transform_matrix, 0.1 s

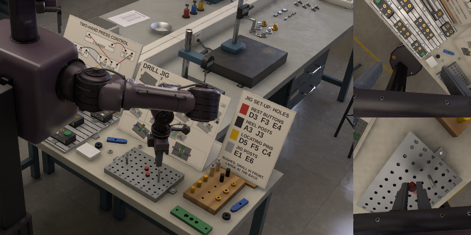R 390 -261 85, 0 0 -100, -77 -64 0, 14. L 367 249 454, 0 0 -100, 64 -77 0, 110. Base. Camera -858 -992 1274, 73 39 -57, 52 -85 8
right matrix: 0.644 -0.765 0.001 0.390 -0.765 -0.644 0.000 -0.261 0.001 -0.001 -1.000 0.085; gripper: 0.014
left matrix: 0.768 0.641 0.001 0.367 0.641 -0.768 0.001 0.249 0.001 0.000 -1.000 0.454; gripper: 0.110
base: 0.000 0.000 0.000

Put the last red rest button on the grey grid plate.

right matrix: 0.644 -0.765 0.000 0.375 -0.765 -0.644 0.003 -0.214 -0.002 -0.002 -1.000 0.080; gripper: 0.007
left matrix: 0.768 0.641 0.002 0.367 0.641 -0.768 0.001 0.249 0.002 0.001 -1.000 0.454
